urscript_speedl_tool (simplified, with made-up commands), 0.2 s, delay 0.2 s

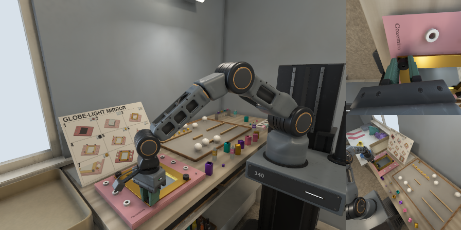R -85 403 501, 0 100 0, -79 0 61, 23. Base. Camera 450, -1 25 97, 100 3 0

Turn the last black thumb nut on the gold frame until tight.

speedl(in_tool([-0.004, -0.001, 0.001, 0.00, -0.01, 1.98]), a=5)
rq_move(209)
set_base([0.000, 0.000, 0.00])
